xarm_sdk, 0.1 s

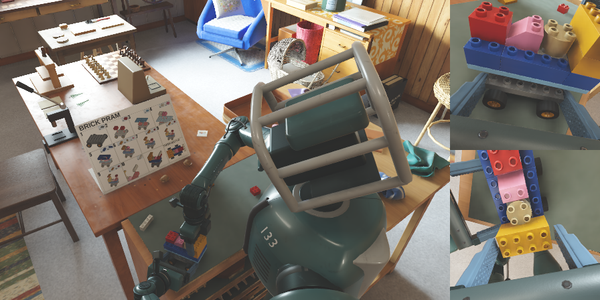R 312 -205 127, 0 1 -100, -34 -94 -1, 75. L 368 -193 39, -31 -85 -44, -94 34 1, 95. Base. Camera 169 450 1055, 6 -77 -64, -100 -7 -1
right.set_servo_cartesian([312.3, -205.3, 126.8, -179.7, 0.1, -20.0])
right.set_gripper_position(577)
left.set_servo_cartesian([368.5, -193.0, 38.9, 179.0, -64.2, -108.9])
left.set_gripper_position(732)
base.move(0.0, 0.0, 0.0)

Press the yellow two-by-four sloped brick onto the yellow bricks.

right.set_servo_cartesian([312.5, -210.9, 155.2, -179.7, 0.2, -20.5])
left.set_servo_cartesian([368.5, -192.0, 35.3, 178.8, -63.7, -108.7])
left.set_gripper_position(641)
